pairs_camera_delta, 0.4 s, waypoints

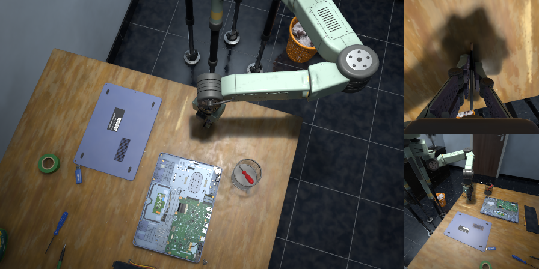R 20 -51 1102, 0 26 97, -82 -56 15, 7. Camera 1067, 0 -26 -97

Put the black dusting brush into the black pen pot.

position x=+0 y=-3 z=-11 grip=-1
